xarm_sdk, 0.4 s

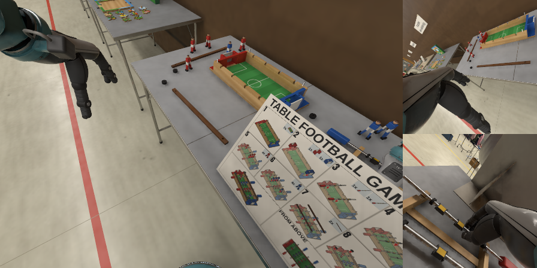R 390 -446 37, 0 0 -100, -63 77 0, 1, tips 15 38 124, 21 54 125, 4 55 125. L 448 244 319, -3 0 -100, -100 0 3, 96, tips 15 12 123, 21 -106 124, 4 -106 125. Base. Camera 159 6 560, 63 5 -77, 8 -100 0
right.set_servo_cartesian([390.5, -446.5, 37.1, -179.9, 0.1, -140.8])
right.set_gripper_position(12)
right.move_thumb(15.0, 37.8, 124.1)
right.move_index(20.7, 53.6, 125.5)
right.move_middle(4.0, 54.8, 125.4)
left.set_servo_cartesian([447.9, 244.3, 318.8, 178.5, 0.0, -90.0])
left.set_gripper_position(850)
left.move_thumb(15.2, 12.0, 123.1)
left.move_index(21.2, -105.7, 124.2)
left.move_middle(4.1, -106.2, 125.3)
base.move(0.0, 0.0, 0.0)

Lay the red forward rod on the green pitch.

right.set_servo_cartesian([421.5, -449.1, 84.6, -180.3, 0.2, -162.0])
right.set_gripper_position(3)
right.move_thumb(16.0, 43.8, 122.1)
right.move_index(20.2, 49.7, 124.1)
right.move_middle(4.2, 52.9, 124.8)
left.set_servo_cartesian([447.6, 244.5, 318.7, 178.5, 0.0, -90.0])
base.move(0.0, 0.1, 0.0)
